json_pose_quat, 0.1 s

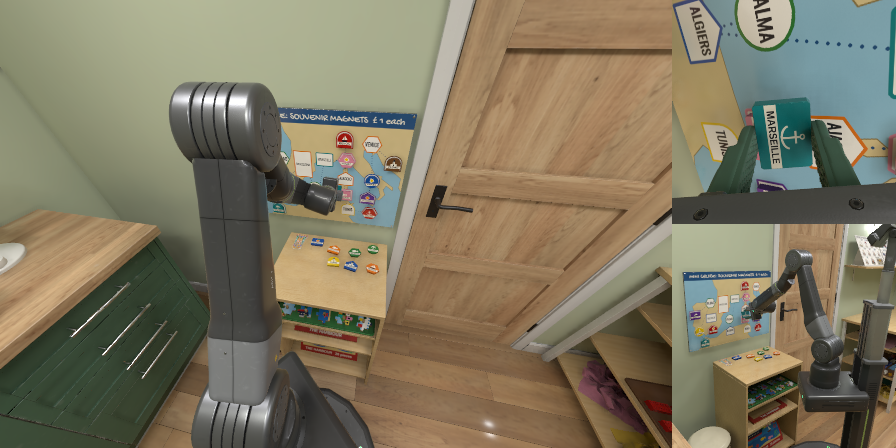R 464 -523 293, 59 -69 -41, 22 -36 91, 41. Base. Head -40 40. Camera -104 -57 742, 59 -49 -64, -64 -77 0
{"arm": {"position": [0.464, -0.523, 0.293], "rotation": [0.502, 0.797, 0.265, 0.204], "gripper": 0.041}, "base": [0.000, 0.000, 0.000], "head": [-0.699, 0.694]}

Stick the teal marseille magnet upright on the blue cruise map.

{"arm": {"position": [0.485, -0.515, 0.343], "rotation": [0.571, 0.748, 0.255, 0.221], "gripper": 0.031}}
